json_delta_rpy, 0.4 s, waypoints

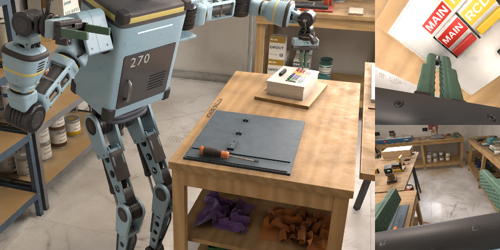R 372 -436 1333, 91 40 -7, 41 -90 15, 110. L 346 708 959, 1 0 -100, -73 -69 -1, 8. Base. Camera 1457 -1217 1678, -62 65 -43, 73 69 -1

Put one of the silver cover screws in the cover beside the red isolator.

{"right": {"position": {"x": -0.3, "y": 0.3, "z": 0.0}}, "left": {"position": {"x": 0.2, "y": -0.1, "z": -4.5}, "grip": 0.00}, "base": {"forward": 0.2, "left": -0.1, "turn_left": 0.0}}
